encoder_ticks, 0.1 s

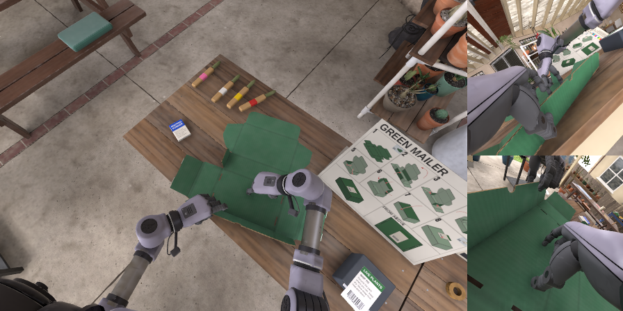R joints 6 -5 83 -148 91 88, 394 -32 17, -1 0 -100, -5 100 0, 47, tips 14 4 124, 24 88 125, 5 44 74, -11 40 67, -27 38 59. L joints -36 5 102 -85 42 79, 284 95 57, 36 -46 -81, -62 54 -58, 28, tips 16 -17 108, 24 -76 109, 5 -44 75, -11 -40 67, -27 -38 59. Torso joints 684. Base. Camera 213 17 811, 35 11 -93, 31 -95 0
2118,1987,2990,362,3081,3050,47,14,4,124,24,88,125,5,44,74,-11,40,67,-27,38,59,1641,2109,3206,1076,2530,2942,28,16,-17,108,24,-76,109,5,-44,75,-11,-40,67,-27,-38,59,684,0,0,2048

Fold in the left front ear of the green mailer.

2112,1983,2979,338,3058,3041,50,12,3,124,24,93,125,5,44,74,-11,40,67,-27,38,59,1641,2189,3185,1178,2516,2909,28,16,-17,108,24,-76,109,5,-44,75,-11,-39,66,-27,-38,60,683,0,0,2048
